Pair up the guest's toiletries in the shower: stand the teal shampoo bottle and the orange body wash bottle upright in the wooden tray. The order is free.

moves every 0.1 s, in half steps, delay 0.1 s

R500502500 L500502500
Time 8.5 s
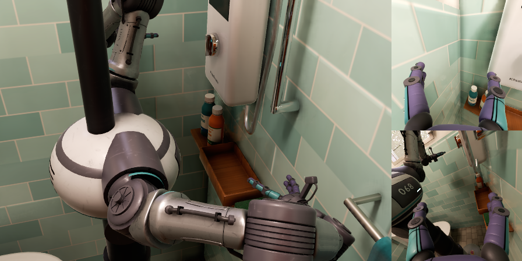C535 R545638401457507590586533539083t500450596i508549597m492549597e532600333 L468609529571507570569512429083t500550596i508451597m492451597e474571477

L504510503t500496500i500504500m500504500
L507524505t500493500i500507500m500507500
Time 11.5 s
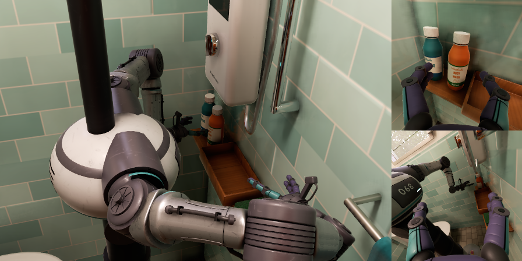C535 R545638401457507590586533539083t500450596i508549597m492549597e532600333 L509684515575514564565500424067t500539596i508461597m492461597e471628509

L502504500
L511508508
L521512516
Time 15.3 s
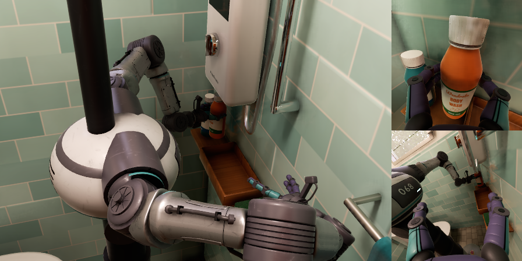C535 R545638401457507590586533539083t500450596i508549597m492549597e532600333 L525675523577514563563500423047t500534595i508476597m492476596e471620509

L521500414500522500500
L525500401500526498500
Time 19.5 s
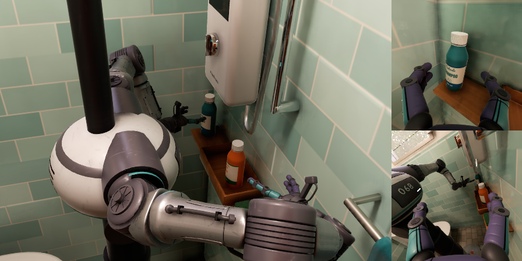C535 R545638401457507590586533539083t500450596i508549597m492549597e533600333 L506684532566514574575500434069t500541596i508460597m492460597e457628511

L510508510t500499500i500501500m500501500
L520514524t500496501i500503501m500503501
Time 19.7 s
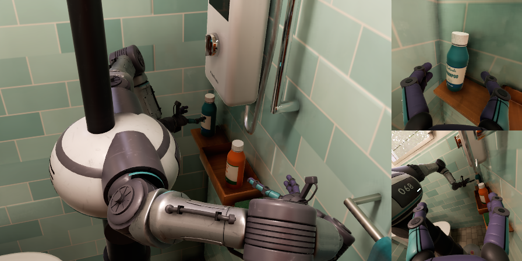C535 R545638401457507590586533539083t500450596i508549597m492549597e533600333 L506684532566514574575500434069t500541596i508460597m492460597e457628511

L531520541t500492501i500507501m500507501
L539524550t500500499i500501500m500501500
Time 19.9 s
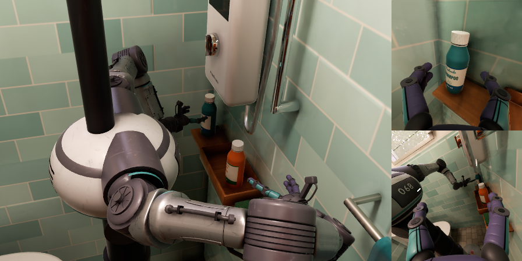C535 R545638401457507590586533539083t500450596i508549597m492549597e533600333 L508685535566514574575500434067t500540596i508461597m492461597e460629511

L538522546t500502499i500498499m500498499
L530518536t500503499i500499499m500499499
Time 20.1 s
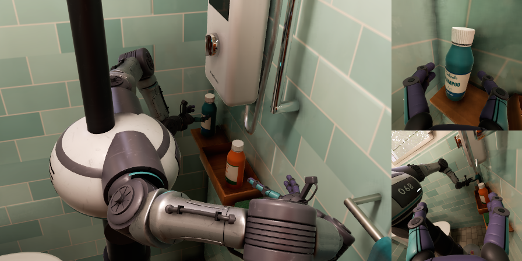C535 R545638401457507590586533539083t500450596i508549597m492549597e533600333 L512688540566514574575500434060t500536597i508465597m492464597e465630510

L523512529t500497500i500504500m500504500
L518508522t500495500i500505500
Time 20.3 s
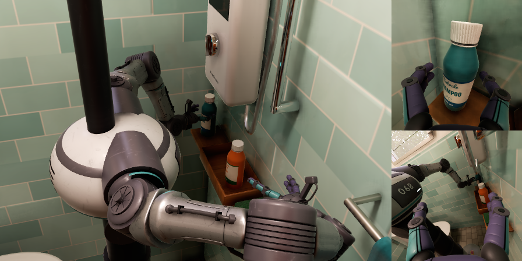C535 R545638401457507590586533539083t500450596i508549597m492549597e533600333 L516689545566514574575500434065t500539596i508462597m492462597e469632509

L512506512i500505500m500505500
Lt500501500i500505500m500505500
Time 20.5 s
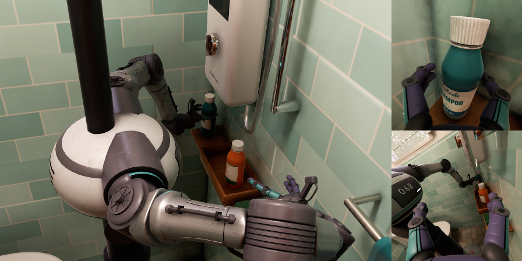C535 R545638401457507590586533539083t500450596i508549597m492549597e533600333 L518690547566514574575500434060t500537596i508466597m492465597e471633509

Li500505500m500505500
L498502500i500505500m500505500
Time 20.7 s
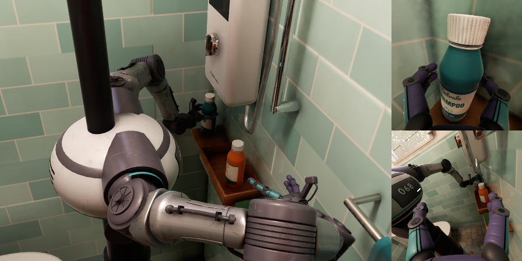C535 R545638401457507590586533539083t500450596i508549597m492549597e533600333 L519690548566514574575500434057t500536596i508468597m492468597e472633508

Li500505500m500505500
Li500505500m500505500
Li500505500m500505500
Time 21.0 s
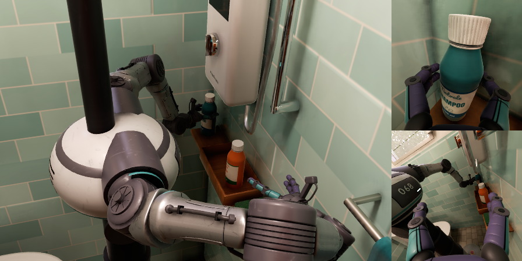C535 R545638401457507590586533539083t500450596i508549597m492549597e533600333 L518690548566514574575500434054t500538596i508473597m492473597e471633508

Li500505500m500505500
Li500505500m500505500
Lt500491500i500503499m500503499
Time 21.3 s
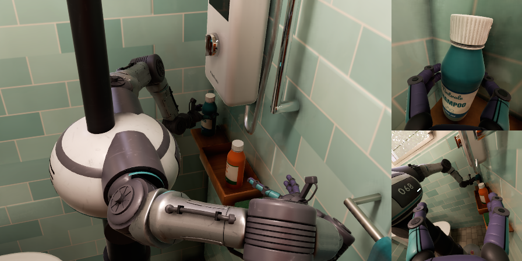C535 R545638401457507590586533539083t500450596i508549597m492549597e533600333 L518690548566514574575500434052t500538596i508476597m492475597e471633509

Lt500483500i500507499m500507499
Lt500476498i500511498m500512498
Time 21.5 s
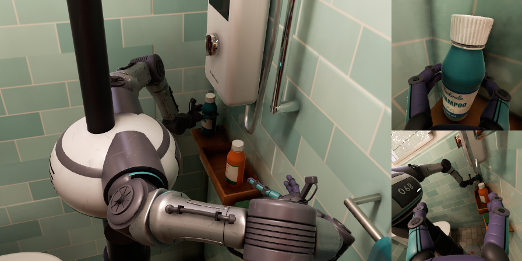C535 R545638401457507590586533539083t500450596i508549597m492549597e533600333 L518690548566514574575500434050t500537596i508476597m492476597e471633509

Li500514497m500514497
Lt500479497i500516496m500516496
Lm500517496
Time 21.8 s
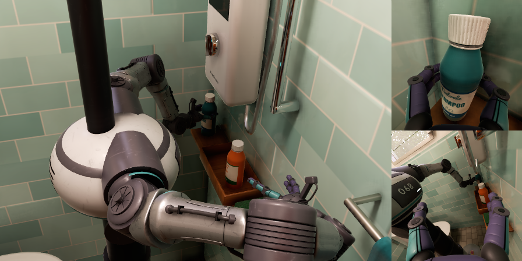C535 R545638401457507590586533539083t500450596i508549597m492549597e533600333 L518690548566514574575500434047t500534596i508476597m492475597e471633508

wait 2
L500488500
L500468498
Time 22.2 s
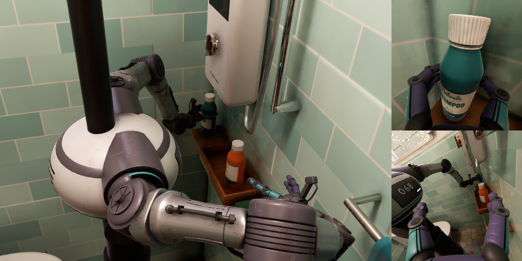C535 R545638401457507590586533539083t500450596i508549597m492549597e533600333 L518690548566514574575500434047t500534596i508476597m492476597e471633508

L502444490
L504430478
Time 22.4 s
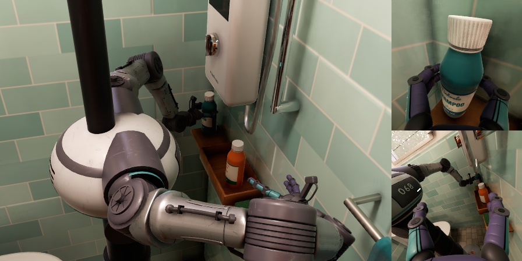C535 R545638401457507590586533539083t500450596i508549597m492549597e533600333 L518687548566514574575500434047t500534596i508476597m492476597e469630509

L506446471
L506472471
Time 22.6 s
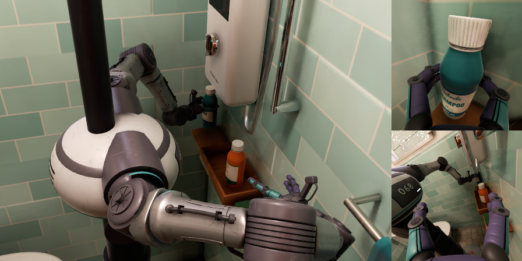C535 R545638401457507590586533539083t500450596i508549597m492549597e533600333 L519679545566514574575500434047t500534596i508476597m492476597e463626511

L505490483
hold
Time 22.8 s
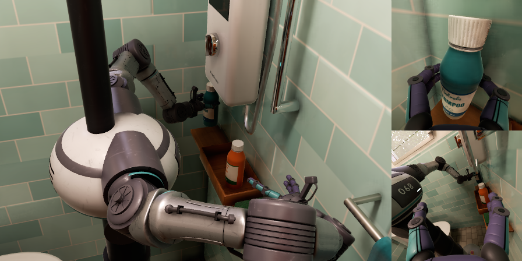C535 R545638401457507590586533539083t500450596i508549597m492549597e533600333 L519676542566514574575500434047t500534596i508476597m492476597e460624511

hold
hold
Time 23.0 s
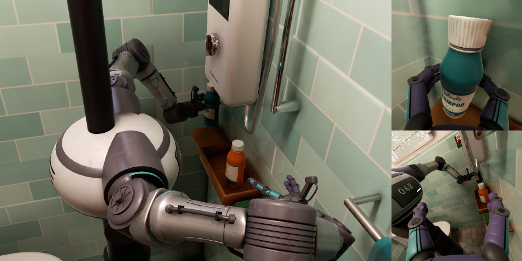C535 R545638401457507590586533539083t500450596i508549597m492549597e533600333 L520675542566514574575500434047t500534596i508476597m492476597e460624511

L503500486500502500500
L506500469500506500500
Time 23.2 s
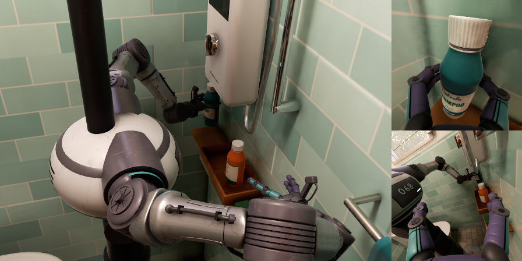C535 R545638401457507590586533539083t500450596i508549597m492549597e533600333 L520675541566514574575500434047t500534596i508476597m492476597e460624511

L513502445500510500500
L517502424500516500500
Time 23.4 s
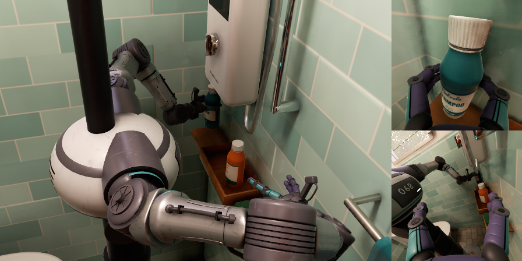C535 R545638401457507590586533539083t500450596i508549597m492549597e533600333 L521675537568514572573500432047t500534596i508476597m492476597e460624511

L520502410500518500500
L523502405500520500500
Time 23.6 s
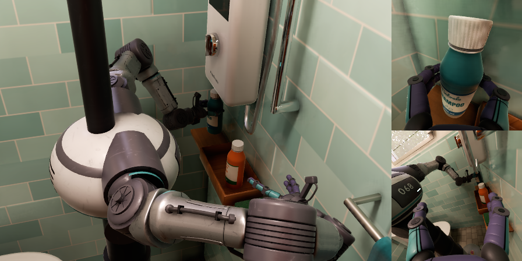C535 R545638401457507590586533539083t500450596i508549597m492549597e533600333 L523675528572514568568500427047t500534596i508476597m492476597e462624511

L523506405500520500500
L522512407500520498500
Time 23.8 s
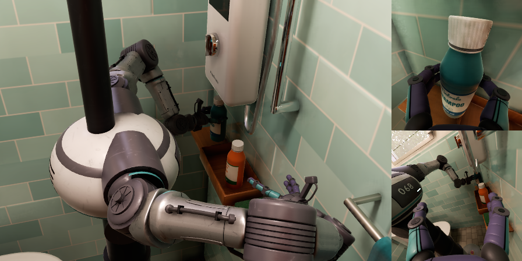C535 R545638401457507590586533539083t500450596i508549597m492549597e533600333 L526676517577514562563500422047t500534596i508476597m492476597e466624510

L518524416500518498500
L515538434500514500500
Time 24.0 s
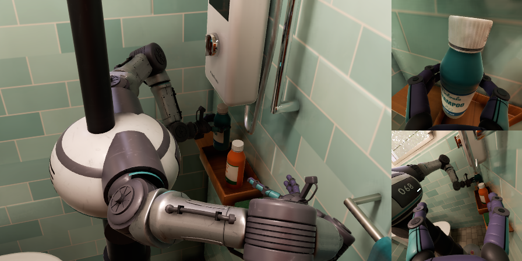C535 R545638401457507590586533539083t500450596i508549597m492549597e533600333 L528677507581514556557500418047t500534596i508476597m492476597e472626509

L509546463500508500500
L503548486
